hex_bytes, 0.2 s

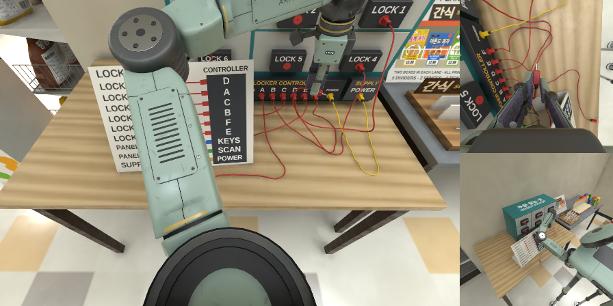R 225 342 477, 8 99 7, -23 9 -97, 12. Base. Head 0 53. Camera 562, 0 80 60, 100 0 0

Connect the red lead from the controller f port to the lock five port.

78A72F83F80D811473FFC800800800800800
